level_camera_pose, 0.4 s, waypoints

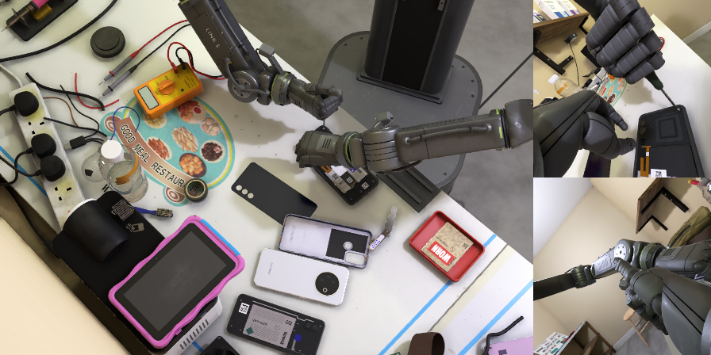R 118 1243 703, 96 -12 26, 24 -16 -96, 0, tips 59 78 67, 19 36 49, 5 34 43, -10 33 39, -23 30 41. L 44 1342 611, -19 98 7, 92 21 -33, 6, tips 12 -26 105, 13 -52 105, 5 -37 62, -8 -34 56, -18 -33 50. Base. Camera 1380, -3 92 39, 100 3 0
R529811426596488526524484404000t500500500i500500500m500500500r500500500l500500500 L511836403481598507592521467006t500500500i500500500m500500500r500500500l500500500 B500500500

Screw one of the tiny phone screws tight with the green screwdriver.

R529812427593490534533485407000t495503500i500501498m500502501r500502500l500501499 Lt500500499i500499500m500500501r500500501
